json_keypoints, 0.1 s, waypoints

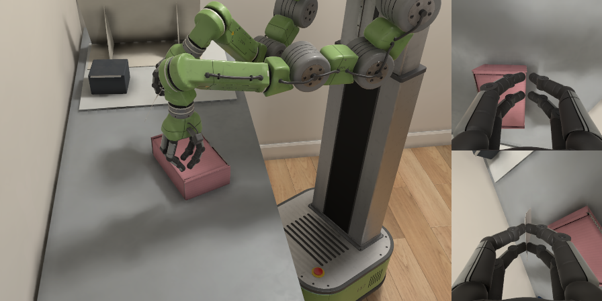R 541 -203 196, 46 -36 -82, -56 59 -57, 0, tips 18 -6 144, 18 4 144, -18 5 143, -18 -5 145. L 622 34 135, 3 -1 -100, 100 -9 3, 5, tips 18 11 146, 18 -10 147, -18 -10 146, -18 10 146. Base. Camera 1112 911 987, -45 -63 -63, -82 58 0
{"right": {"points": [485.8, -159.9, 293.9, 546.2, -208.5, 201.7, 534.9, -196.6, 190.2], "thumb": [18.4, -5.9, 144.2], "index": [18.4, 4.0, 143.8], "middle": [-18.4, 4.6, 143.2], "ring": [-18.4, -5.3, 144.5]}, "left": {"points": [619.3, 34.8, 254.7, 634.7, 32.8, 135.1, 610.0, 35.0, 134.4], "thumb": [18.4, 10.7, 146.3], "index": [18.4, -10.1, 146.7], "middle": [-18.4, -10.2, 146.3], "ring": [-18.4, 9.9, 146.3]}, "base": [0.0, 0.0, 0.000]}

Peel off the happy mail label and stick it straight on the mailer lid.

{"right": {"points": [478.5, -108.4, 282.0, 551.2, -143.7, 192.7, 537.2, -135.0, 180.2], "thumb": [18.3, 16.9, 129.4], "index": [18.4, -26.0, 122.8], "middle": [-18.4, -24.4, 123.3], "ring": [-18.4, 27.6, 121.6]}, "left": {"points": [619.3, 34.7, 254.7, 634.7, 32.7, 135.1, 610.1, 34.9, 134.5], "thumb": [18.4, 10.9, 146.4], "index": [18.4, -10.1, 146.5], "middle": [-18.4, -9.9, 146.7], "ring": [-18.4, 10.3, 146.4]}, "base": [0.0, 0.1, 0.000]}
